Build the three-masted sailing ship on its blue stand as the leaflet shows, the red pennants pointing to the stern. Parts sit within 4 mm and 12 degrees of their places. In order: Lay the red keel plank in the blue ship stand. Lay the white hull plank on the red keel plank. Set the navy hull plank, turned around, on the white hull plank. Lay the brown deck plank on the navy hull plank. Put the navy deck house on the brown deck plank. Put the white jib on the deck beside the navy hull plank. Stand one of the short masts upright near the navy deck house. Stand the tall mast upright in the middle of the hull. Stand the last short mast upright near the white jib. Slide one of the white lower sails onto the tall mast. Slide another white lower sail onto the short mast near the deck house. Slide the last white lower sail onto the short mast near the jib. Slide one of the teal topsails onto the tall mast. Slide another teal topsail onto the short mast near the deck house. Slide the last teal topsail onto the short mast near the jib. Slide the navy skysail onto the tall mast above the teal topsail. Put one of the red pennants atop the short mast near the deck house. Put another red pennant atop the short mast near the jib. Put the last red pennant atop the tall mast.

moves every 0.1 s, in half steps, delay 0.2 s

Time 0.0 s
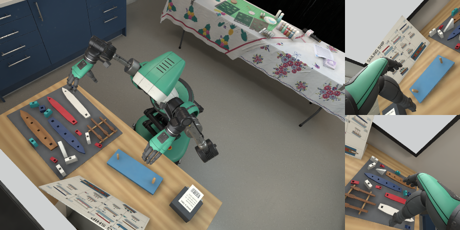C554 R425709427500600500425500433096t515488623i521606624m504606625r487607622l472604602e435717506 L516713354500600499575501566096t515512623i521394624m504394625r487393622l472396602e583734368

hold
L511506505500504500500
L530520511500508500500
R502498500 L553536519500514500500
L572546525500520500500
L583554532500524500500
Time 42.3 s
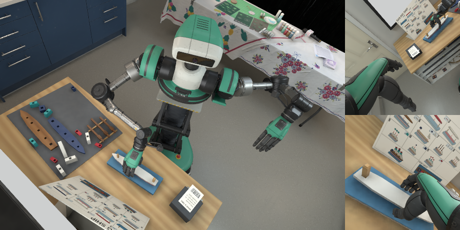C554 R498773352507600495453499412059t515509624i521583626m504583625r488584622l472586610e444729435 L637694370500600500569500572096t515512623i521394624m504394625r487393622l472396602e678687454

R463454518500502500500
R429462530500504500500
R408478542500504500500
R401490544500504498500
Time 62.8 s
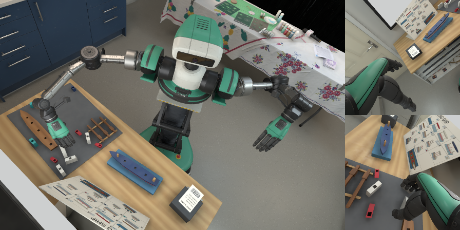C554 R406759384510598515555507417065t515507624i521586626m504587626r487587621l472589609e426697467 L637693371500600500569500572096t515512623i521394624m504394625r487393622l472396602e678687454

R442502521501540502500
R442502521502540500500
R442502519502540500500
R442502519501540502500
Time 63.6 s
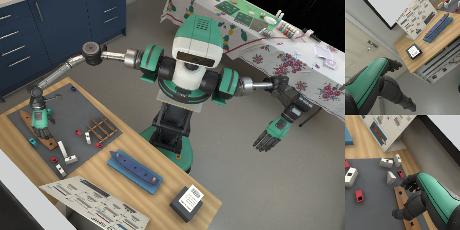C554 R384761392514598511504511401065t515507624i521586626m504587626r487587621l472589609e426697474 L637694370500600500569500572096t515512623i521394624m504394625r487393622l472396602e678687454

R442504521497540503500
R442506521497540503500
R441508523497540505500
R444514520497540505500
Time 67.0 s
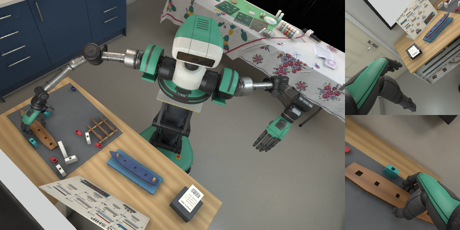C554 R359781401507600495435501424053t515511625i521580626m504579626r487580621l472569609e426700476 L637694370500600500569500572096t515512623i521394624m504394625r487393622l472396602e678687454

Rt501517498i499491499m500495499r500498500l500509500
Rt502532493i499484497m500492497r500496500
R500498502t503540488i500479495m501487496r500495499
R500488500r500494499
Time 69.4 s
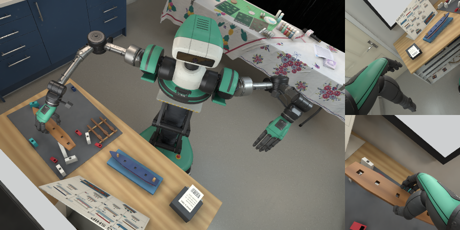C554 R393753389506600497440501420048t516515624i521578625m504578626r487578621l472574609e429692491 L637693371500600500569500572096t515512623i521394624m504394625r487393622l472396602e678687454

R608494462500496500500
R609496464500494500500
R608496462500494500500t500540487m500486496r501495499
R607496464
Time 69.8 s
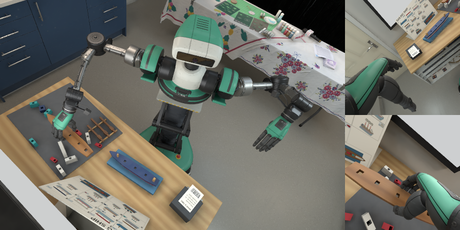C554 R413752382505600497442500418048t516515624i521578625m504578626r487578621l472574609e428693489 L637693371500600500569500572096t515512623i521394624m504394625r487393622l472396602e678687454

R607496464502496499500
R607494464502494499500
R608494462502494500500
R607496464
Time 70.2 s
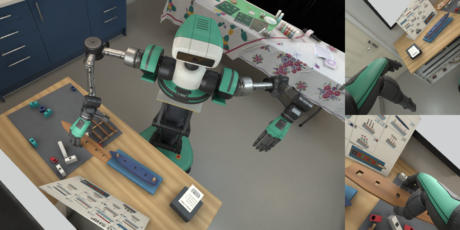C554 R434751374505600497445501417048t515515624i521578625m504578626r488578621l472574609e426695481 L637693371500600500569500572096t515512623i521394624m504394625r487393622l472396602e678687454

R607496464500496500500
R607496464500494500500e506510415
R607494464502494500500
R605492463
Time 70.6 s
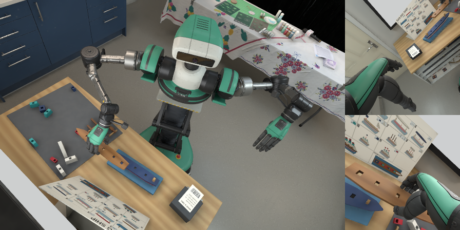C554 R456751367505600498447501415048t515515624i521578625m504578626r488578621l472574609e426698467 L637694370500600500569500572096t515512623i521394624m504394625r487393622l472396602e678687454

R607496464500496500500
R607498464500494500500
R600506466
R587516469500496500500e541510421
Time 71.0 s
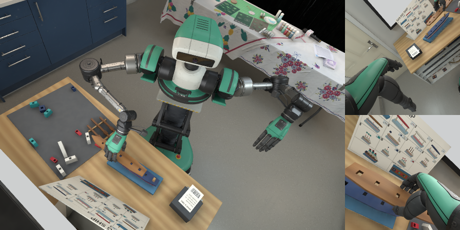C554 R481750358504600498451501413048t515515624i521578625m504578626r488578621l472574609e431702442 L637694370500600500569500572096t515512623i521394624m504394625r487393622l472396602e678687454

R558528479
R529530490
R509522498500500500500
hold
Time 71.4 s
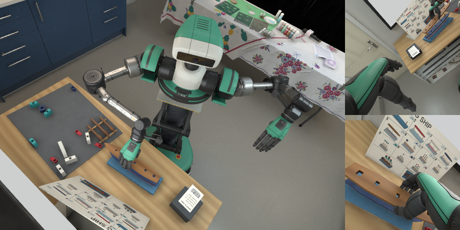C554 R494755353504600499452501412048t515515624i521578625m504578626r488578621l472574609e437704431 L637694370500600500569500572096t515512623i521394624m504394625r487393622l472396602e678687454

hold
hold
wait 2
R500500500
hold
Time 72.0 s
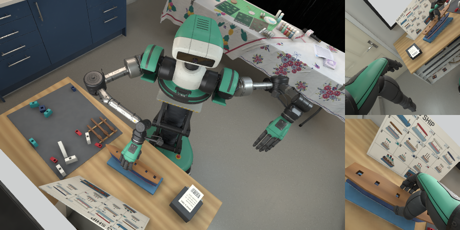C554 R494756353504600499452501412048t515515624i521578625m504578626r488578621l472574609e438705430 L637694370500600500569500572096t515512623i521394624m504394625r487393622l472396602e678687454

R502504499
R502510499
R500518500
R500520502
R500514502
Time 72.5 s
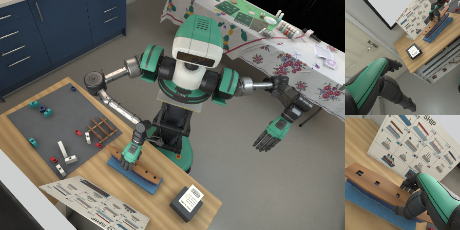C554 R495757353504600499452501412048t515515624i521578625m504578626r488578621l472574609e438705430 L637694370500600500569500572096t515512623i521394624m504394625r487393622l472396602e678687454

hold
hold
hold
R500498500500500502500
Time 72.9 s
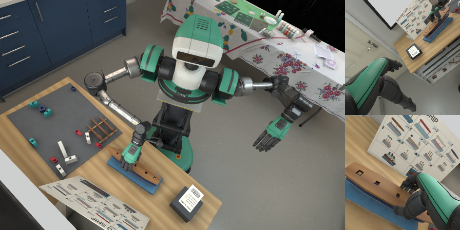C554 R494760353504600499452501412048t515515624i521578625m504578626r488578621l472574609e438707430 L637694370500600500569500572096t515512623i521394624m504394625r487393622l472396602e678687454

R500498500498502501500
R502500500498502501500
R501502502498502500500
R500506502
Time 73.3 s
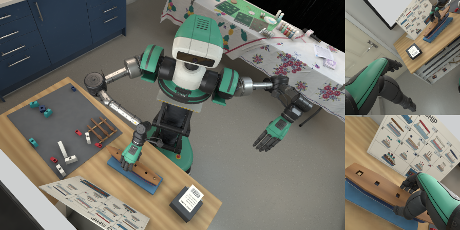C554 R495760353503600497451499413048t515515624i521578625m504578626r488578621l472574609e438707430 L637694370500600500569500572096t515512623i521394624m504394625r487393622l472396602e678687454

R498510501497500497500
R498516501497500495500
R500520502
R500524500
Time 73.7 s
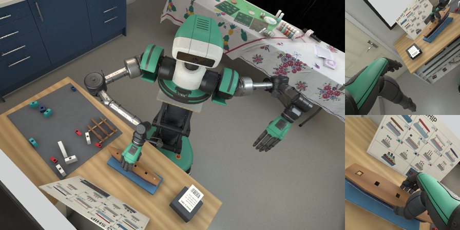C554 R495762353505600496451499413048t515515624i521578625m504578625r488578621l472574609e438708431 L637694370500600500569500572096t515512623i521394624m504394625r487393622l472396602e678687454

R500524500
R500516500498500500500
hold
hold
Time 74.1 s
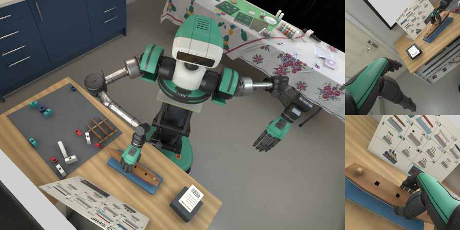C554 R495766353506600496451499413048t515515624i521578625m504578625r488578621l472574609e438710431 L637694370500600500569500572096t515512623i521394624m504394625r487393622l472396602e678687454

hold
R500500500t501521496i500489498m500493498r500498500
Rt501500500i500499500m500499500r500499500
Rt500499500i500501500m500501500r500501500l500501500
Rt500499500i500502500m500502500r500502500l500502500
Rt499499500i500502500m500502500r500503500l500503500
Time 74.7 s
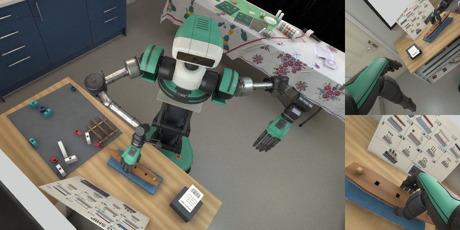C554 R495767353506600495451498413051t515512624i521579626m504579626r488578621l472574609e438710432 L637694370500600500569500572096t515512623i521394624m504394625r487393622l472396602e678687454

Rt500499500i500503500m500503500r500503500l500504500
Rt500493500i500508500m500507500r500508500l500512500
Rt500494500i500506500l501509501
Rt500497500i500503500m500503500r500503500
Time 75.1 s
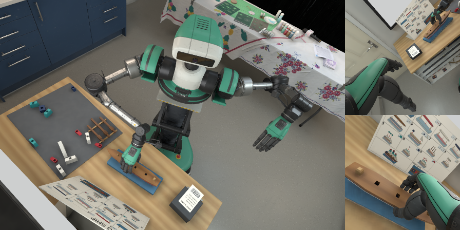C554 R495767353506600495451498413058t515510624i521583626m504583626r488583621l472580609e438710432 L637694370500600500569500572096t515512623i521394624m504394625r487393622l472396602e678687454

Rl501502500
R500490500t500501500i500499500l500502499
R500474502t500501500
R500464502e496480499
